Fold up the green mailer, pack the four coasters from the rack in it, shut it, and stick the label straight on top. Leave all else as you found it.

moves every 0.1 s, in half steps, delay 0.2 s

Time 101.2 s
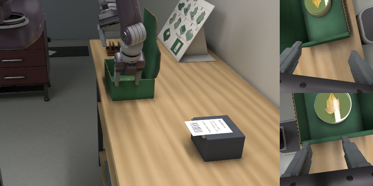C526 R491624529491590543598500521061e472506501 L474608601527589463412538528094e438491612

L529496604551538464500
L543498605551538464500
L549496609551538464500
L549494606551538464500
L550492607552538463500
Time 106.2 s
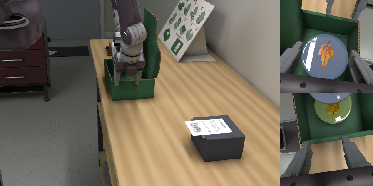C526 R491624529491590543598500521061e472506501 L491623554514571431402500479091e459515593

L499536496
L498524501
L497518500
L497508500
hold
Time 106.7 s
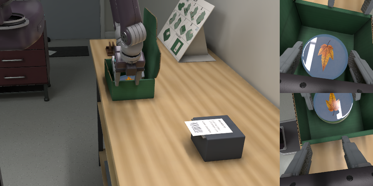C526 R491624529491590543598500521061e472506501 L492631552515571431402500479091e461524591

hold
L497504500500500497510
hold
L497492500
L497472500
L496446517
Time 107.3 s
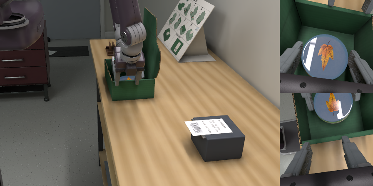C526 R491624529491590543598500521061e472506501 L492630552515571431402500479091e461524592

L488426547
L482428577501500502500
L477446599505502503500
L476462613515502503489
L475474622530500504500
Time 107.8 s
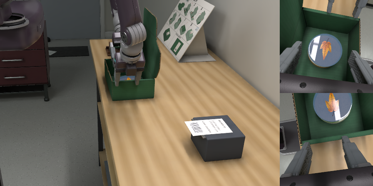C526 R491624529491590543598500521061e472506501 L489616564516571432402501478094e455508602

L477480623539498506489
L476482626545498506500
L488482624545500506492
L507482618542500506500
L543486595534498505500
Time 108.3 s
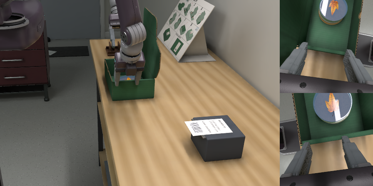C526 R490624529491590543598500521061e472506501 L484609597514589457402504478064e446495612

L583494560
L608498536507500502500
L616498527
L589498521
L542498512
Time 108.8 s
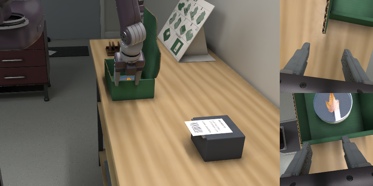C526 R491624529491590543598500521061e472506501 L506607617510596473402505479064e453504613

hold
L499498498
hold
hold
hold
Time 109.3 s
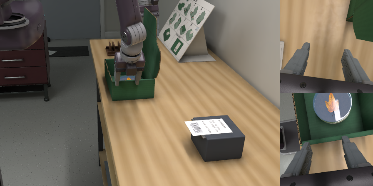C526 R490624529491590543598500521061e472506501 L511607618511596474402505479064e455508614

L500500500
hold
L498498501
hold
hold
R497506500 L503496463494500500500
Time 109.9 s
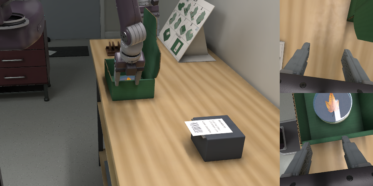C526 R490624529491590543598500521061e472506501 L512607618511596474402505479064e455508614

R497512500 L504492434489500502500
R499514498 L491494447488500505500
L475500474491500505500
L457508481493500504500
L445510473494498502500
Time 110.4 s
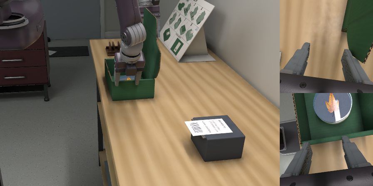C526 R490624529491589544598500521061e473507500 L510606609509594468402502479064e455507611

L445510460492498499500
L455506451489500499496
L473490444485500497500
L489476438482500497490
L498470433483500499500
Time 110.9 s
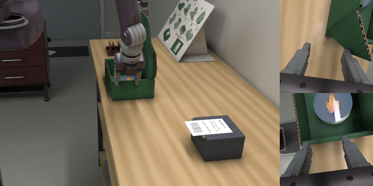C526 R491624529491589544598500521061e473507500 L498607599510591459402501479060e452500609

L508472435486502499484
L517484456487500498500
L523496475487500498475
L522500495
L513500502497500500490
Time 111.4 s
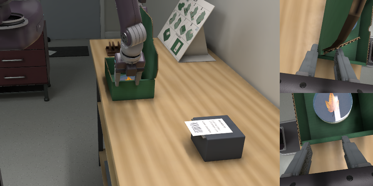C526 R491624529491589544598500521061e473507500 L500602586512585449402501479020e453499605

hold
R497508500
R499486496
R505460488
R527440455489500494500 L498498501
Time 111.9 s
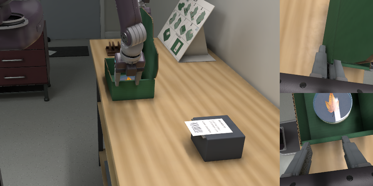C526 R491624529491589544598500521061e472506500 L503602586512584447402500479007e453501605

R547438425481500490503
R567446424478500490500
R584456438479500491500
R603474472488500495500 L500500500500500500500
R615490504
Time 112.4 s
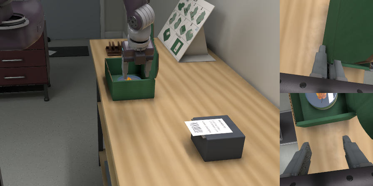C526 R506609513498595531598495521064e470494494 L503602586512584447402501479007e453500605

R619498522497500500500
R612498522
R567498513
hold
hold
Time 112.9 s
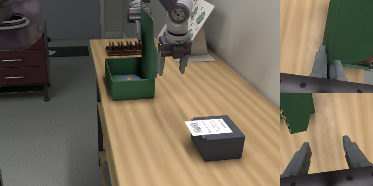C526 R534608517497596528598496521064e479510497 L503603586511584446402500479007e453501605

hold
hold
R500500500
R497496518503500500500
R488492550508500503500
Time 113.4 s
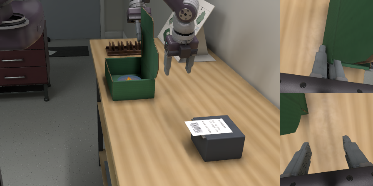C526 R534607517499596528598495521064e479510497 L503603586512584447402500479007e453501605

R479490552509500508500
R471496525505500509500
R463500503504500507500
R455500497505500503500
R449498505507500502500
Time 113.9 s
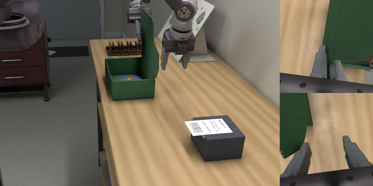C526 R528607525493594533598500521064e478508500 L503603586512584446402500479007e453501605

R448496516511500504500
R448490532514500504496
R451482545517500504500 L500498500
R456478556518498506491
R463478561518500506500
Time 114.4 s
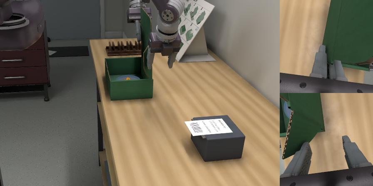C526 R515605531492590543598499521060e474501500 L503602586511583446402500480007e453501606

R478482551514500504484
R499492535511500504500
R513498521510500502475
R515500508
R510500499500500500490
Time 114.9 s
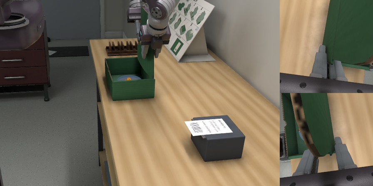C526 R512602543488584553598500521010e473501504 L503603586512584447402500479007e453501605

hold
hold
R497498500500502500500
R489500499504502486500 L490498495501500486500
R473502497510500462500 L478500490506500464500
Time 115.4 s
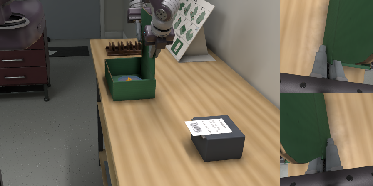C526 R514602543488584553598500521008e474502504 L503603586512584447402500479007e453501605

R461504494514500449500 L464502483510500447500e471466494
R457508493513502444500e476490494 L457506481511500443500e473482497
R458516494513502444500 L456516483513500444500
R465524496511502443500 L464522486513500444500
R475520498508502454500 L474520491510500457500
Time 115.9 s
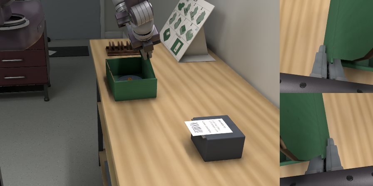C526 R506603540520577561590461520008e466496500 L496604584544577453410540480007e446495605

R487512500502502477500 L486510493506500479500
R497504503500502494500 L495502494
hold
hold
R500498503
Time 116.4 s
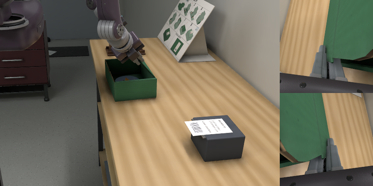C526 R501607540538566565577439517008e464500499 L491607584562566458423562483007e444501605

R501498504 L499498496 B499500500
R505500506 L503500497 B497499500
R507500508 L506498500 B496498500
R509498508 L507498499 B495498500
R512498508 L510498499 B494498500
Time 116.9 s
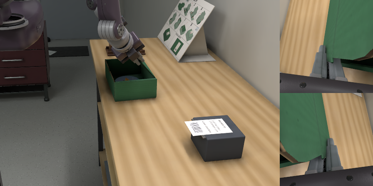C526 R501607540538566565577439517008e463501499 L491607584562566458423561483007e444501605

R515498511 L513498502 B492498501
R516498513 L514498504 B491497501
R517498514 L515498505 B491497500
R520498514 L518498506 B490497500
R523500514 L522498507 B488496501
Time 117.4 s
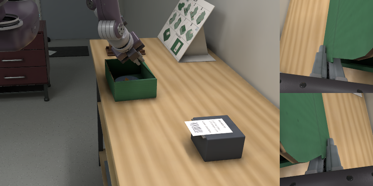C526 R501607540538567565577439518008e460501499 L491607583562566458423561483007e441501604

R523498517 L523498509 B487496501
R523498517 L523496509 B487496500
R524498519 L525496510502500499500 B486495500
R527498519 L526498512 B486495501
R528498518 L528498511 B485495501
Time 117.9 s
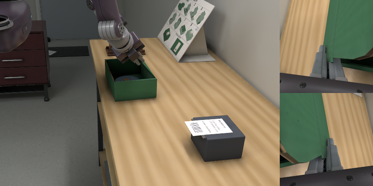C526 R501607540538567564578439517008e456503497 L491607583562566458423561483007e436503602

R528498518 L529498512 B485495501
R530498519 L529498512 B484495501
R530496519 L529496512 B484495500
R530498519 L529498512 B484495500
R528498518 L529498512 B484495501
